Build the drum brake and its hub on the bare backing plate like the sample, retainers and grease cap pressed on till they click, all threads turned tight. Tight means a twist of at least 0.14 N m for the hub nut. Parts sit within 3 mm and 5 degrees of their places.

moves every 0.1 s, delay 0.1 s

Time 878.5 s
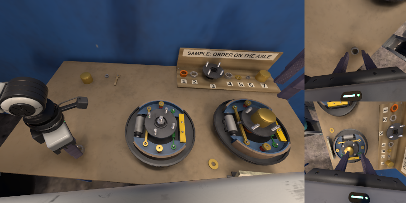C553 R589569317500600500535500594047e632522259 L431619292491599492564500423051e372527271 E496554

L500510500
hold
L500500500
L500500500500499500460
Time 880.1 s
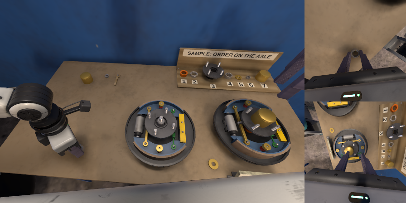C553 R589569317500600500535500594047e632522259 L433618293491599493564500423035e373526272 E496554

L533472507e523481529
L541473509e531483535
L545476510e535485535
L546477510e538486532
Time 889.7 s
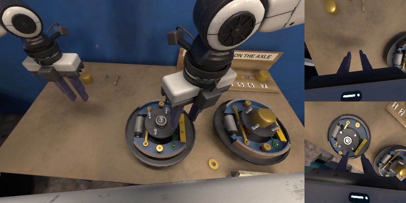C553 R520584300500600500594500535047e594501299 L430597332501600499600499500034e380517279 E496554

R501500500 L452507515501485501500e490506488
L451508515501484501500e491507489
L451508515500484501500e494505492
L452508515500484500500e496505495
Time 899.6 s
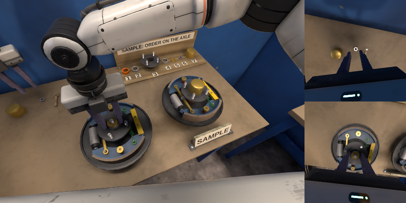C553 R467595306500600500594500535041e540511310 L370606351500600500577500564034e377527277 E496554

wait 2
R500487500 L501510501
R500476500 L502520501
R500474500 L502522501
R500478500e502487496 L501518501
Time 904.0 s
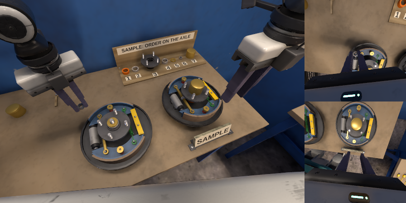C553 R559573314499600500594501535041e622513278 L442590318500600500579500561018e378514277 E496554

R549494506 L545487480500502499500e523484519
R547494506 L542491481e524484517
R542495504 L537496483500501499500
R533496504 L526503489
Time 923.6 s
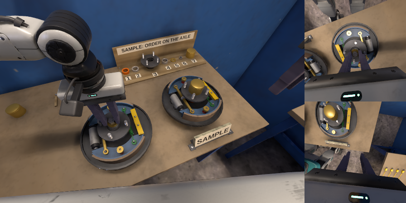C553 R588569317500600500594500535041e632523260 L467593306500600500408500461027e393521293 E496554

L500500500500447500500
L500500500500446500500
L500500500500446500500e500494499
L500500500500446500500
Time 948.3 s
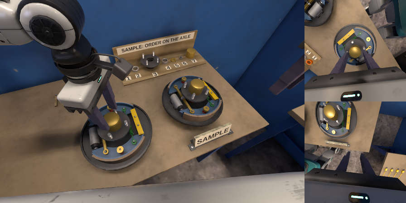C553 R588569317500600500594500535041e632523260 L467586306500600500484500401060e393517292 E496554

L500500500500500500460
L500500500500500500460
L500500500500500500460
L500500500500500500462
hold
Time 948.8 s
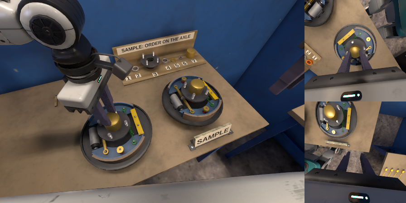C553 R588569317500600500594500535041e632523260 L467586306500600500484500401022e393517292 E496554

hold
hold
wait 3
L500505500
L500508500
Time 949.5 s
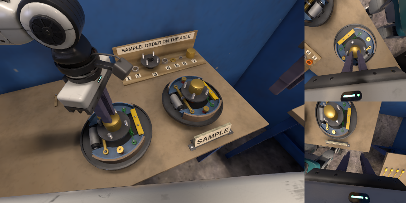C553 R588569317500600500594500535041e632523260 L467586306500600500484500401016e393518292 E496554

L500506500
hold
hold
L500507499
L500510499
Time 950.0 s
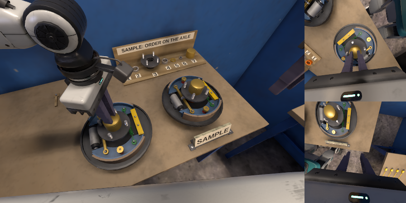C553 R588569317500600500594500535041e632523260 L467588306500600501484501401016e393518292 E496554

L500514499
L500516500
L500517500
hold
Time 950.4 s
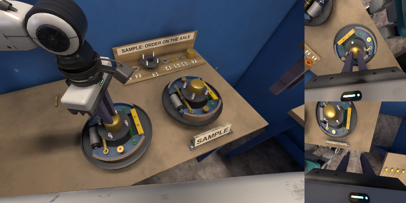C553 R588569317500600500594500535041e632523261 L467588307500600501484501401016e393519293 E496554

hold
L498506500
L495494500
L483481500
L471472499500500500540e476488477
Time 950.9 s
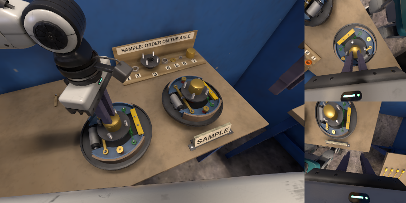C554 R588569317500600500594500535041e632523260 L465586306500600500484500401016e390517289 E496554

L460475499500500500540e470491469
L454482500500500500540
L451485501500500500540
L452486501500500501538
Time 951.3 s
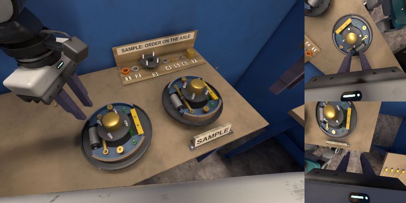C553 R588569317500600500594500535041e632523260 L450577306501600500484500401042e380516279 E496554

L455487500
L459488500
L468491500
L479494500
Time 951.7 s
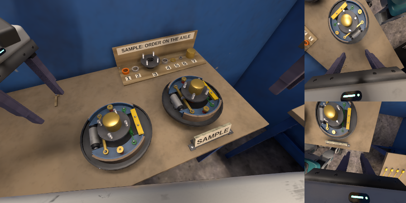C553 R588569317500600500594500535041e632523260 L430571306500600500484500401080e369519264 E496554

L490497501
L497499501
hold
L500500500500500500500
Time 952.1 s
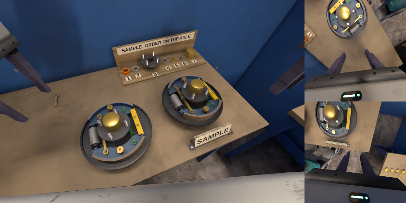C553 R588569317500600500594500535041e632523260 L424569307500600500484500401080e367520260 E496554

hold
hold
hold
hold
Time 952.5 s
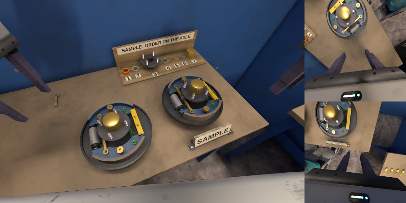C553 R588569317500600500594500535041e632523260 L424569307500600500484500401080e368520260 E496554

hold
hold
hold
hold
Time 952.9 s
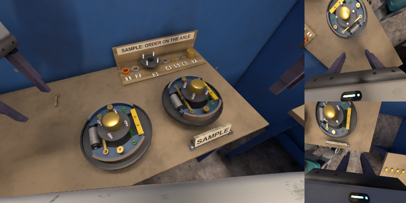C553 R588569317500600500594500535041e632523260 L424569307500600500484500401080e368520260 E496554

done
